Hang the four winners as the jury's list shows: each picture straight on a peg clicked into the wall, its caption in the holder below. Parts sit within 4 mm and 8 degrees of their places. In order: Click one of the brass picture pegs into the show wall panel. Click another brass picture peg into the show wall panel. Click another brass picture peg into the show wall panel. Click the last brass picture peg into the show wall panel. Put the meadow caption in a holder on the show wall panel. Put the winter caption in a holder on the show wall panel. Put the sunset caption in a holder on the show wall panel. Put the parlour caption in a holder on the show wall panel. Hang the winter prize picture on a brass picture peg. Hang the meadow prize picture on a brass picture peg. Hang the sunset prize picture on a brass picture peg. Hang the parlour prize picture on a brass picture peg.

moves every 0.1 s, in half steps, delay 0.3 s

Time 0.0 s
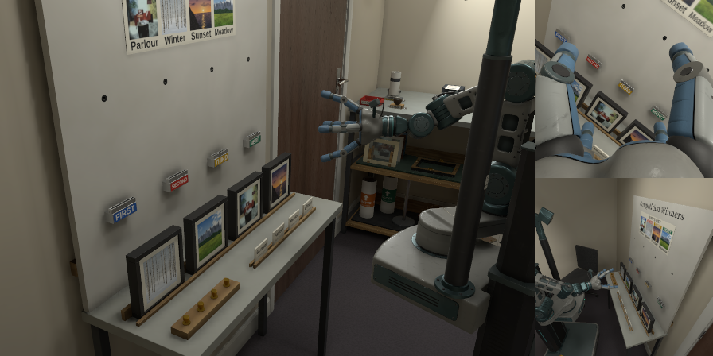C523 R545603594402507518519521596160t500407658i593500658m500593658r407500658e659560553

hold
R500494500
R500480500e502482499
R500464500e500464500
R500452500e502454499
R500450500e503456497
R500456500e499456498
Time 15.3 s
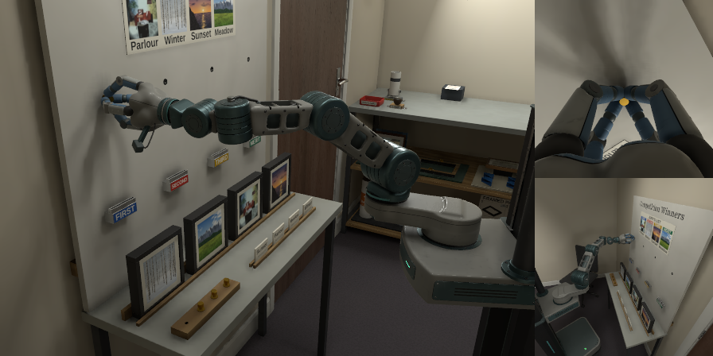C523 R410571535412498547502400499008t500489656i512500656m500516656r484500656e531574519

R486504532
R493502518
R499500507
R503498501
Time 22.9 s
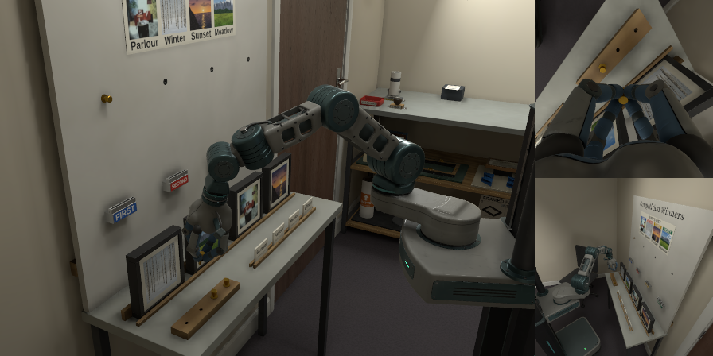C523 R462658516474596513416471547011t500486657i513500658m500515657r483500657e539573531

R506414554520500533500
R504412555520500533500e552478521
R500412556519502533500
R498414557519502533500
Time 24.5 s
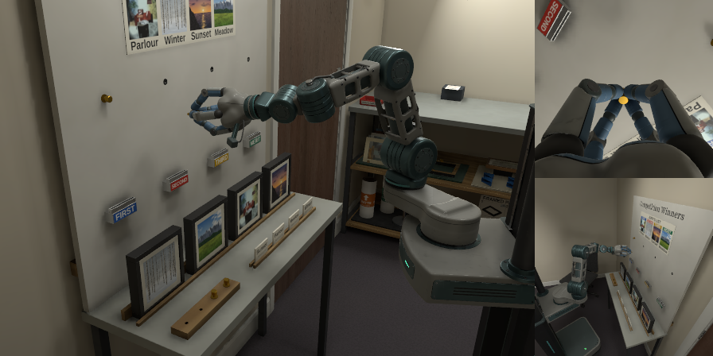C523 R456583566414519548484402509011t500486657i513500658m500515657r483500657e573553550

R439478550507500510500
R448494535
R470500515
hold
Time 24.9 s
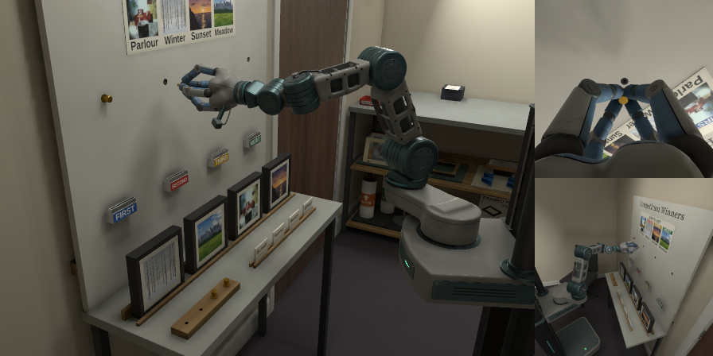C523 R447570579413501549499400500011t500486657i513500658m500515657r483500657e570554554

hold
hold
hold
hold
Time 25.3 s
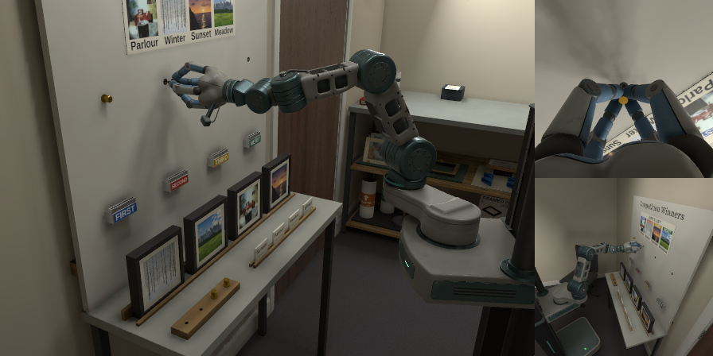C523 R442570582413499549501400499011t500486657i513500658m500515657r483500657e565556555

hold
R499500498
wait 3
R498500501
R493502503501498502500
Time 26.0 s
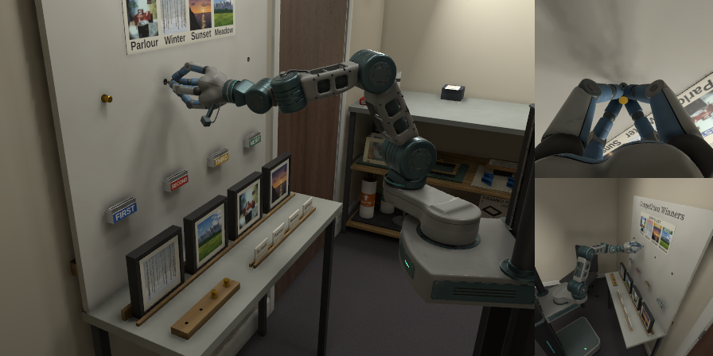C523 R442570582413499548500400500011t500486657i513500658m500515657r483500657e565556555

R491502504
R490500507t500507497m499488493
R492498506m499488493
R492500506m499488494
R492500506m499488494
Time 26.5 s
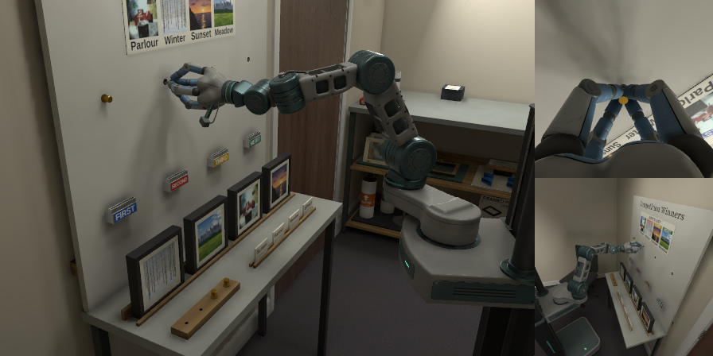C523 R441571582412499548501400499011t500486657i513500658m500515657r483500657e564556555

R491500504m499488494
R491500504m499488494
Rm499488494
Rm498488494
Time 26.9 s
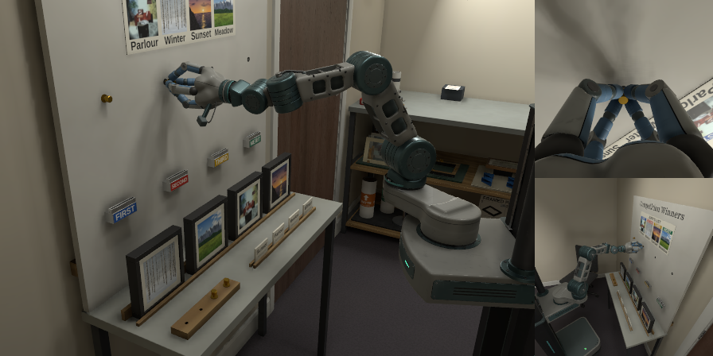C523 R439570584412499548501400499011t500486657i513500657m500515657r483500657e563557555

Rm498488494
Rm498488494
R496500502t500510495i483500490m498484491r517500491
R490500507t500519489i471500480m499471481r529500481
